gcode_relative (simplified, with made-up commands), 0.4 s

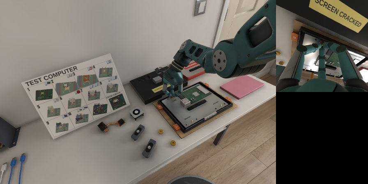R 410 268 54, 0 0 -100, 66 -75 0, 6, tips 0 -11 152, 10 6 153, -10 6 153. Base. Camera -113 183 559, 65 36 -67, 37 -92 -13

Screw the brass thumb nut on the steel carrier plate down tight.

G91 G1 X-0.4 Y0.0 Z-11.5 A-0.1 B0.0 C15.7 S6.1
